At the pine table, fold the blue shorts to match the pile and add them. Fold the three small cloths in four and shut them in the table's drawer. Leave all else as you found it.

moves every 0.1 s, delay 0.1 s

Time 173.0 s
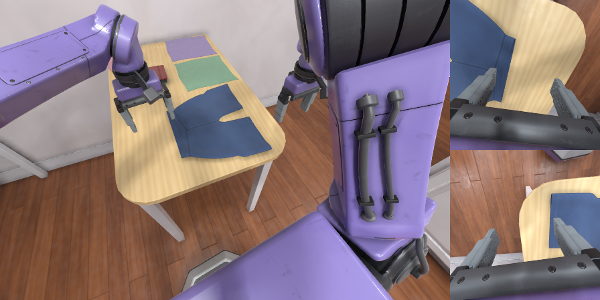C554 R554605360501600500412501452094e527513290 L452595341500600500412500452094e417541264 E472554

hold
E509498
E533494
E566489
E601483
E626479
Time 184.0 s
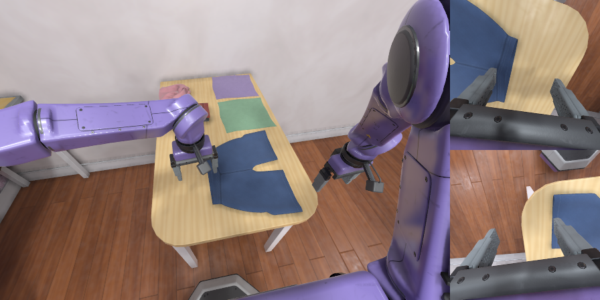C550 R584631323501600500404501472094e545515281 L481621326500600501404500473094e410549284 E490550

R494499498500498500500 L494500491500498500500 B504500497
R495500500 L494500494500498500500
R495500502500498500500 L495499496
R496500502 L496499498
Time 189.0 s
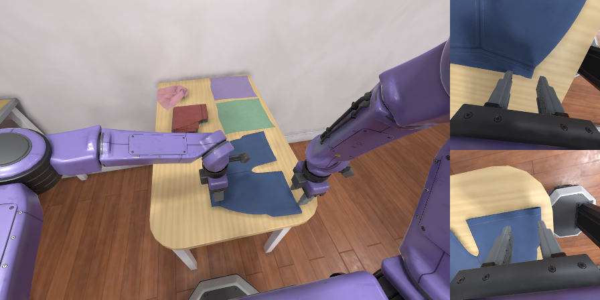C550 R560642321500600500522500402043e554513282 L495642323500600500521500402043e420563293 E490550

R488503561e491523531 L491503535
R488503561e492525530 L491503535
R488503561e493526530 L491503535
R488503562e494529530 L491503535
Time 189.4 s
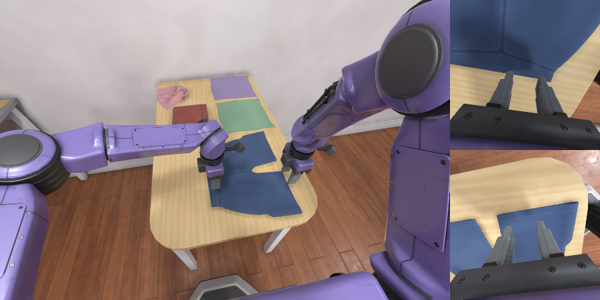C550 R556643340500600500522499403040e550520291 L492643334500600500521500402040e422564294 E490550

R488503562501499500497e495531530 L491503536
R488504562e496533529 L492503535500500500497
R488503561e498536529 L492503536
R488503561e499539529 L492503535
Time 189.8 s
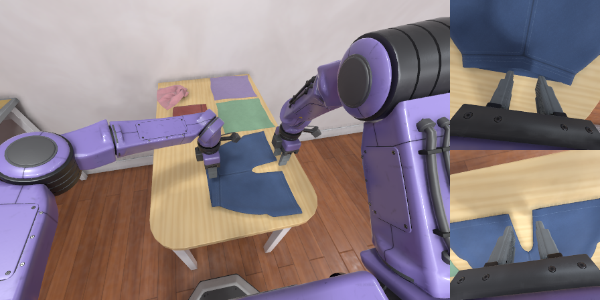C550 R552644360500600500523499403037e548530301 L489644345500600500521500402037e426567295 E490550

R488503561500499500500e501544529 L491504535
R488504562e503550528 L491504535
R488504562501499500497e505557528 L491504536500501501500
R489504561e508566527 L492503535500501501497
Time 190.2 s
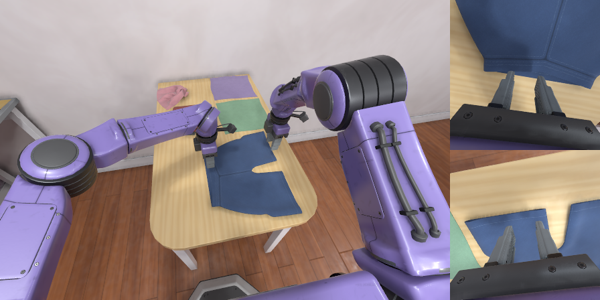C550 R548645379500600499524499403037e548543310 L486645357500600500521500402037e432570296 E490550

R490503552501499500500e509568522 L493502530
R493502541e509566515 L495502523501500500500
R496501525 L496501514
L498500507
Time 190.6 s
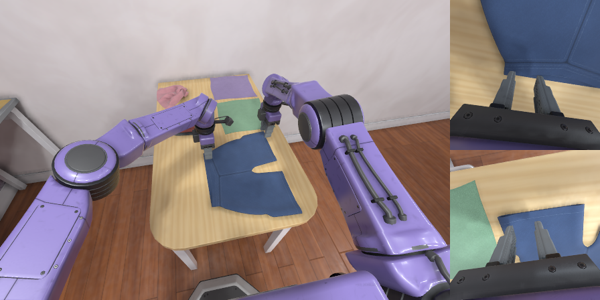C550 R544646396500600499525499403034e550564318 L484646366500600499520499402034e440574297 E490550

hold
hold
hold
hold
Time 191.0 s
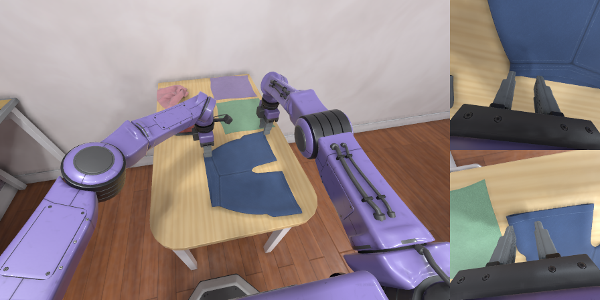C550 R544646400500600500525500403034e552571319 L483646369500600500520500402034e442575297 E490550

R500503501 L500503500
R500506501 L500506501
R500511502 L501512501
R500515503 L502515502
R500518503 L502518502
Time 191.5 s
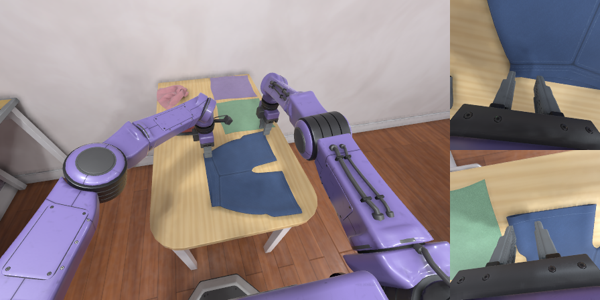C550 R544648400500600500525500403034e552573319 L483648369500600500520500402034e443576297 E490550

R501519503e506540498 L502519503
R501514502e506536497 L501516503
R501509501e505527496 L501513502
L501507501
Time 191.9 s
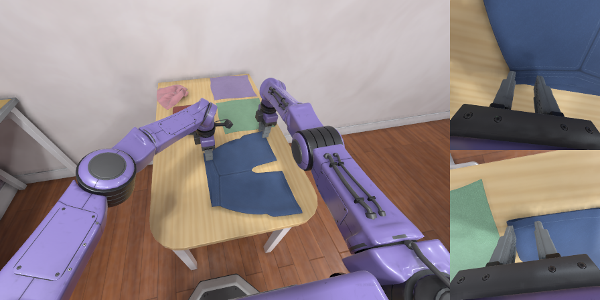C550 R544653401500600500525500403034e553584319 L484653370500600500520500402034e446580297 E490550

hold
hold
R499500500
hold
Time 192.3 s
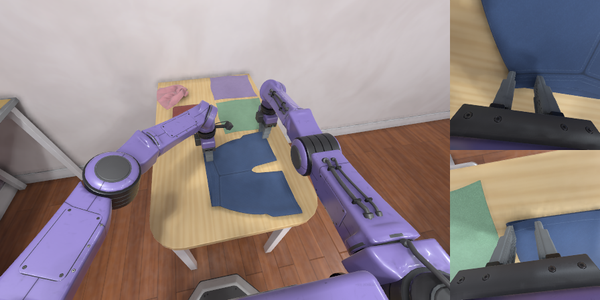C550 R544654401500600500525500403034e554587319 L484655370500600500520500402034e447582297 E490550

hold
R500501500 L500502500
R500503500e500495499 L500504500
Re499496499
R500502500
hold
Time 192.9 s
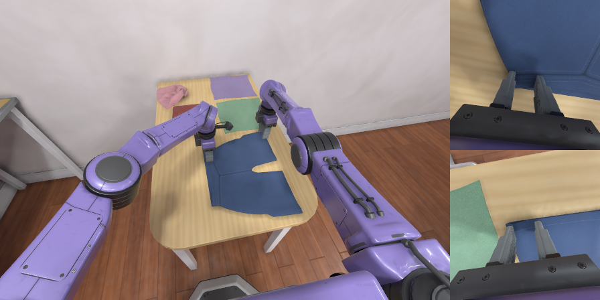C550 R544654401500600500525500403034e554586319 L484655370500600500520500402034e447582297 E490550

hold
hold
hold
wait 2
R500499500e501507500 Le498501500
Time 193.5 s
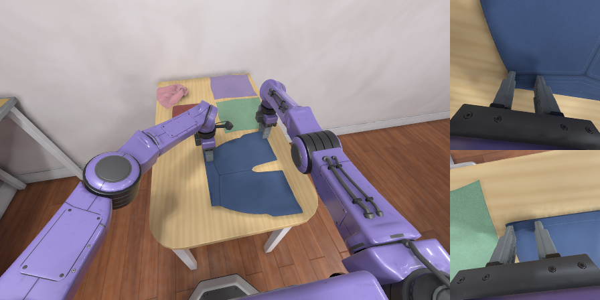C550 R544654401500600500525500403034e554586319 L484655370500600500520500402034e447582297 E490550

Re499503500 Le497502501
Re498496501 L500499500e496503501
Re497490502 Le496504501
Re497490502 Le496505500
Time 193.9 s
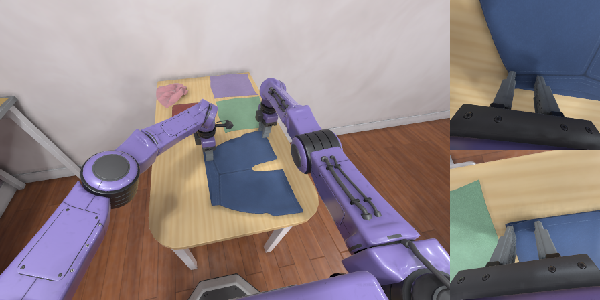C550 R544652401500600500525500403034e553585319 L484653370500600500520500402034e447581297 E490550

Re498494501 Le497505501
hold
hold
Le498505500
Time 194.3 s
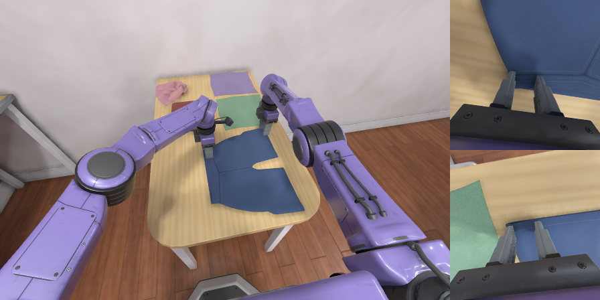C550 R544649401500600500525500403034e553579319 L484650370500600500520500402034e446579297 E490550

R500501499e500501500 L500501499e497505501
hold
hold
hold
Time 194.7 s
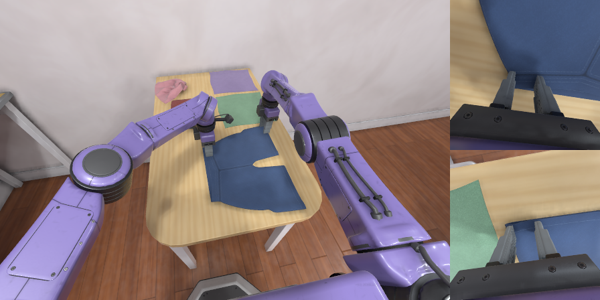C550 R544645401500600500525500403034e553575319 L484646370500600500520500402034e445576297 E490550

hold
L500500500
R500500500
hold
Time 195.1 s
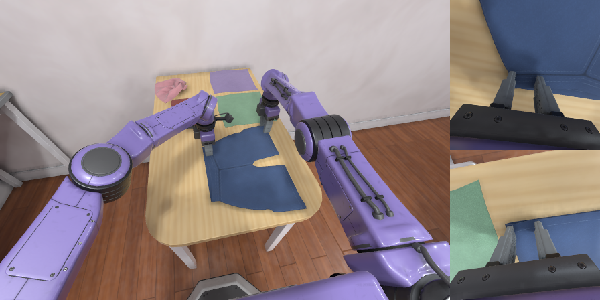C550 R544645401500600500525500403034e553575319 L484646370500600500520500402034e445576297 E490550

hold
R499502500 L500501500
R499504501 L500502500
R499506501 L500503500500501500500
R500507502 L500503500
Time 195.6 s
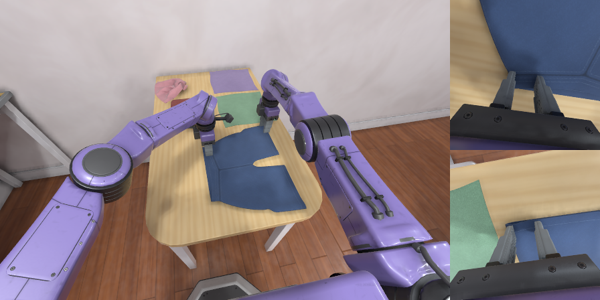C550 R544645401500600500525500403034e553575319 L484646370500600500520500402034e445576297 E490550

hold
hold
hold
hold
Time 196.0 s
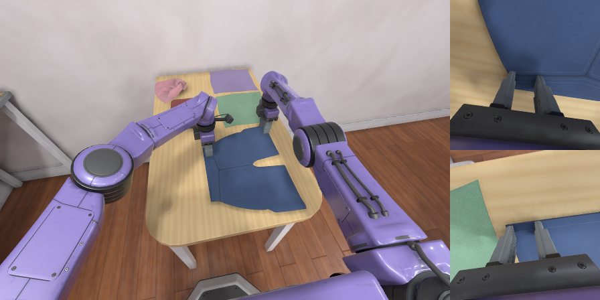C550 R544647402500600500525500403034e553580319 L484647370500600500519500402034e445577297 E490550

hold
R500501500 L500502500
R500503500 L500503500
hold
hold
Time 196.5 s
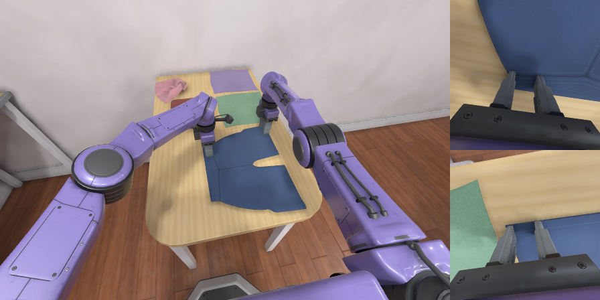C550 R544647402500600500525500403034e553581319 L484647370500600500519500402034e445577297 E490550

hold
hold
hold
R500501499500500500493 L500502499500500500494
R500501498500500500490 L500502497500500500490
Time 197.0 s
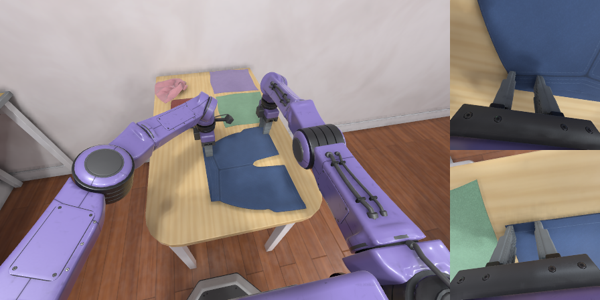C550 R544647402500600500525500403033e553581319 L484647370500600500519500402030e446577297 E490550

R501501497500500500495 L500502496
R501501496500500500492 L501502496500500500492
R501501496 L501502496
R501501496500500500494 L501502496499500500495
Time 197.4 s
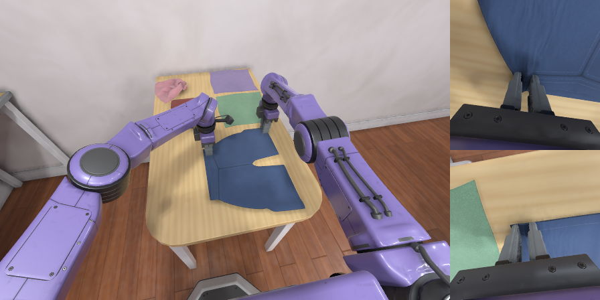C550 R544647401500600500525500403017e553576319 L485647369500600500519500402016e444576297 E490550

R501501496 L501502496
R501501496500500500497 L500502496499500500496
R501501496 L500502495
R501502496499500500495 L500502495
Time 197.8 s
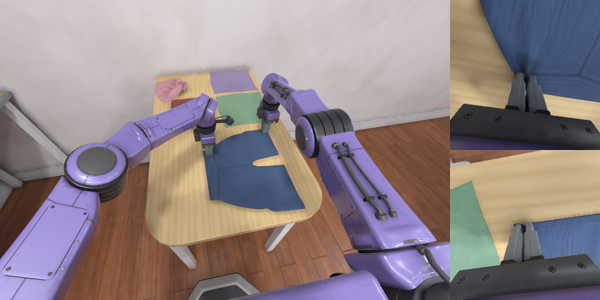C550 R544647400500600501525500403006e552571319 L485647368500600500519500402008e443576297 E490550

R501502496 L501502495
R501502496 L501502496
hold
L500502498
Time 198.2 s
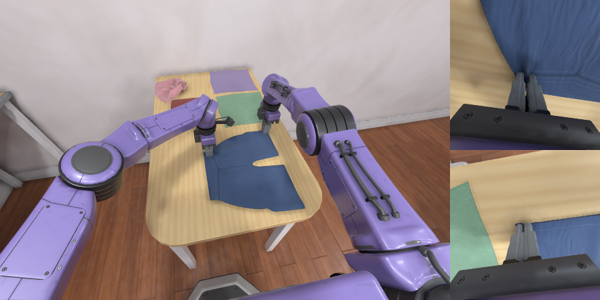C550 R545647399500600500525500403002e552568319 L485647367500600500519500402008e442575298 E490550

R500502499500500500500
hold
hold
hold
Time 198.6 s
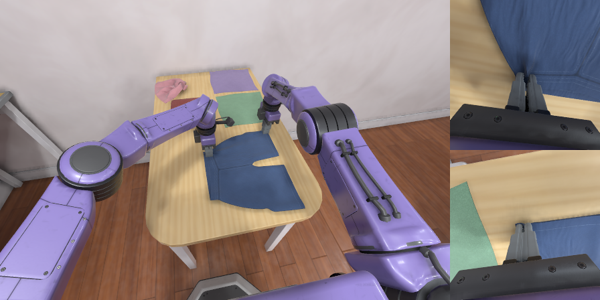C550 R545647398500600500525500403002e551567319 L485647367500600500519500402008e441575297 E490550

hold
R500493498 L500498498
R501484495 L500493497
R502470490 L501485495
R502459484 L501479493501500500500
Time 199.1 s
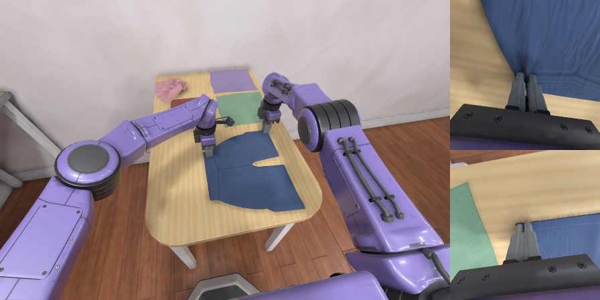C550 R545645397500600500525500403002e551565318 L485646366500600500519500402008e440574297 E490550

R503453478502500501500 L501477491503500500500
R504454474505501501500 L501478490505500501500
R505457470507502502500 L502480490507500501500
R506460467508502502500 L502481489508500502500
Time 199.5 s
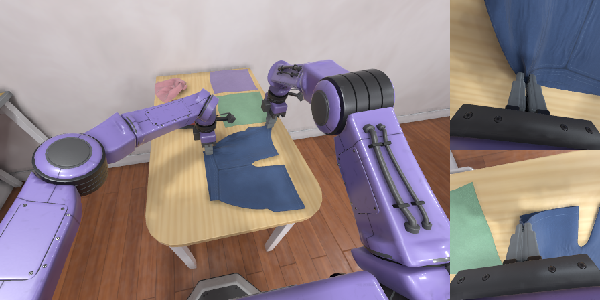C550 R546631391499600503524504403002e551547313 L486639363499600503519503402008e436569297 E490550

R507462462508502502500e497441457 L502483487509500502500
R507465459508502502500 L503485486509500501500
R507472462507502501500 L502489487507500501500
R506479468506501501500 L502492490506500501500
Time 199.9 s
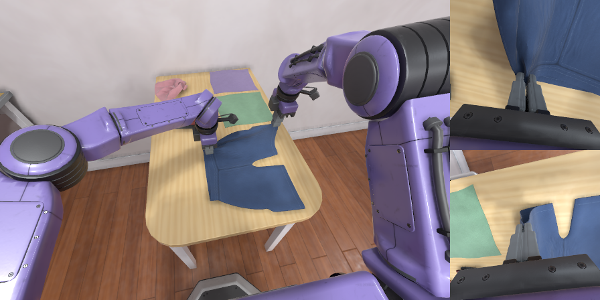C550 R548619379497599513522513403002e550528300 L486634360498599513519513403008e430563295 E490550

R504488480 L501496494
hold
L500500499
R500500499
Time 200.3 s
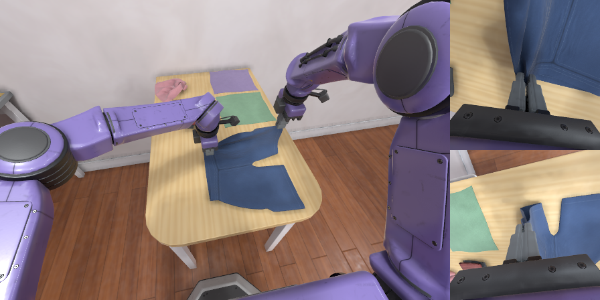C550 R550615373497598517521518404002e550520291 L487633358497598517519517403008e427560294 E490550

hold
hold
hold
hold
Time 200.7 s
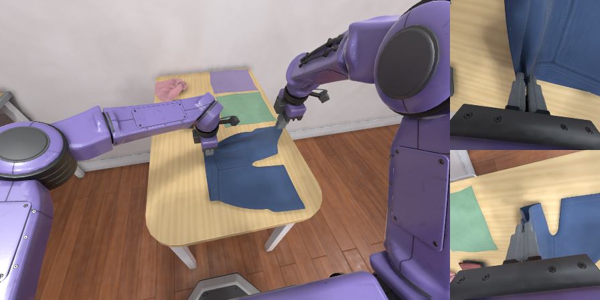C550 R550615373497598517521517404002e551520291 L487633357497599517519517403008e427560294 E490550

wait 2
B495500500
B483500500
R500499499 B467500500
B456500500
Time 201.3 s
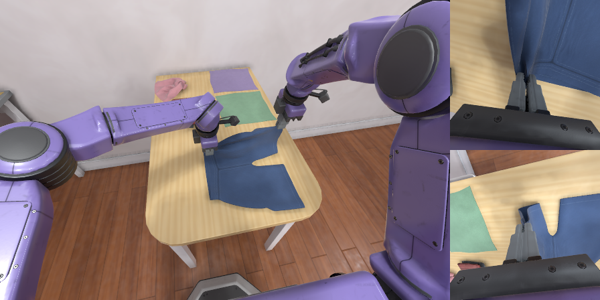C550 R550616372497599516521517404002e551519289 L487633357497599516519517403008e428560293 E490550

B455500501
B464500501
B482500500
hold
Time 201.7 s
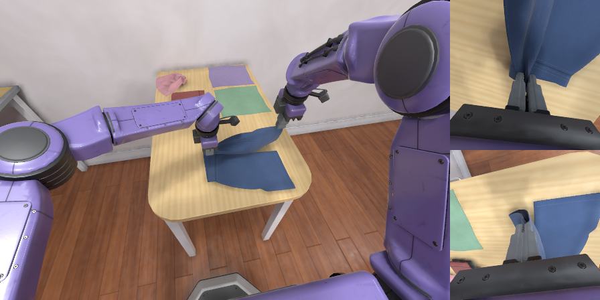C550 R549614374497598518521518404002e550520293 L487632358496598517519518403008e427560296 E490550

hold
hold
hold
hold
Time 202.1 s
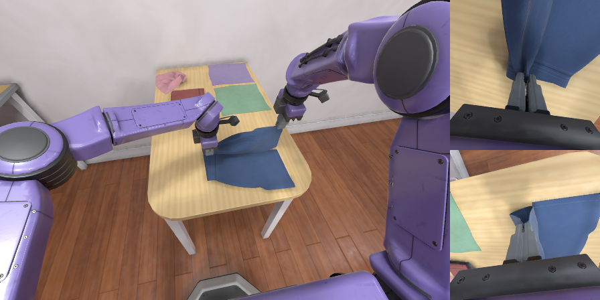C550 R550616372497599516521517404002e551519289 L487633357497599516519517403008e427560293 E490550

hold
hold
hold
hold
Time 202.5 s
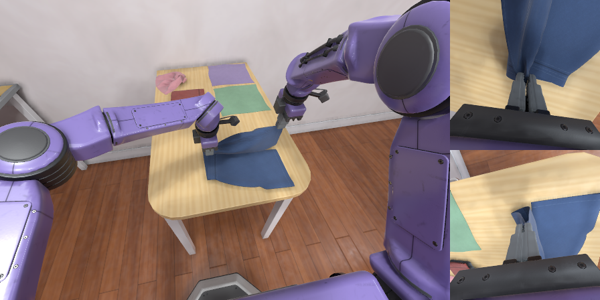C550 R550615373497598517521517404002e550520290 L487633357497599517519517403008e427560294 E490550

hold
hold
hold
hold
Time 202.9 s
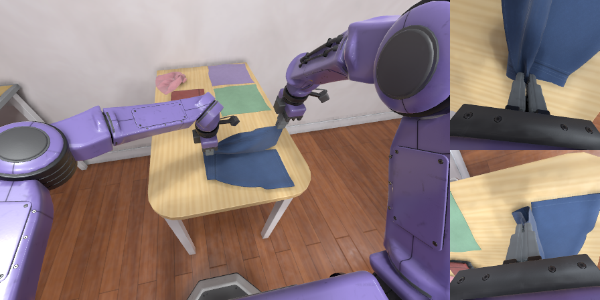C550 R550615373497598517521517404002e550520291 L487633358497599517519517403008e427560294 E490550

hold
hold
hold
hold
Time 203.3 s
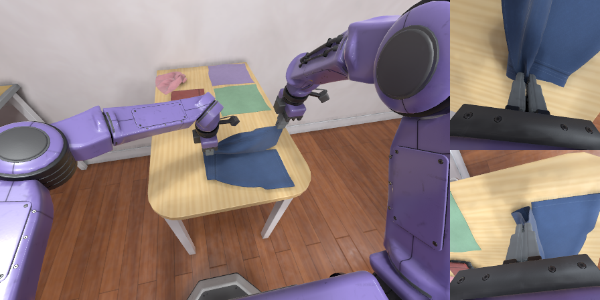C550 R550615373497598517521517404002e550520291 L487633357497599517519517403008e427560294 E490550

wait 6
R502502492501501500500 L501501497503500501500
R504506483502501501500 L501502494506500501500
R506512470504502501500 L502505490510500502500
R508517461506503502500 L503506487513500502500
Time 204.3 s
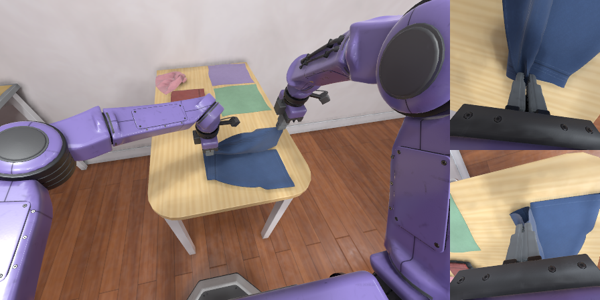C550 R550616371497598518521518404002e551519289 L487633357496598519519519404008e427560294 E490550

R508523456506503502500 L503509485515500503500
R509527456506503502500 L504510485517500503500
R508530459506503502500 L503511487517500503500
R508534462506502501500 L503512488517500503500
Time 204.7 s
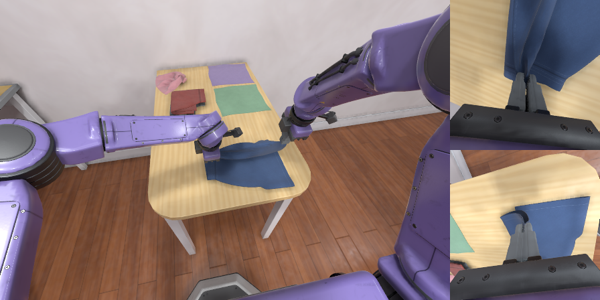C550 R553622359495597524517525405002e554514283 L488636353493594534518534408008e424558293 E490550

R507538465506501501500 L503514488517500503500
R506540468505500501500 L503514488517500503500
R505537474504500501500 L502513490515500503500
R504531481503500501500 L502510493512500502500
